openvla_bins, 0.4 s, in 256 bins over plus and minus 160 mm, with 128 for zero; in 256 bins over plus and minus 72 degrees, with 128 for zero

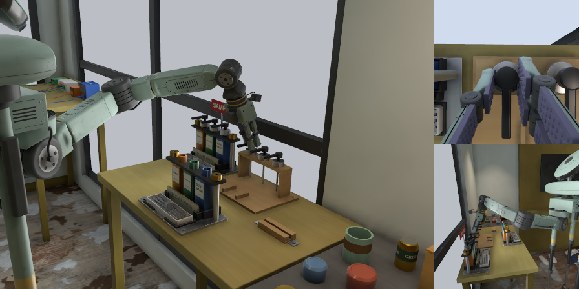R 106 -7 1347, 30 80 51, 59 27 -76, 22. Camera 545, 2 -95 -32

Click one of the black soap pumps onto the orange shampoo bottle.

128 128 128 128 128 128 25
